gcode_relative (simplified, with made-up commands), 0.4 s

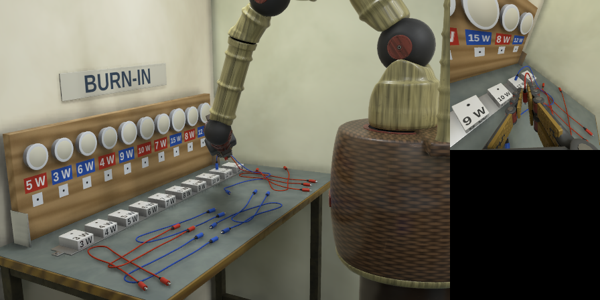R 556 -443 907, 11 -89 -44, -87 -30 39, 10. Base. Camera 238 1284 1309, 17 -96 -22, -98 -17 -3

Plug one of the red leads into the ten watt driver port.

G91 G1 X51.4 Y-28.9 Z-19.4 A-12.3 B-23.3 C17.8 S0.0
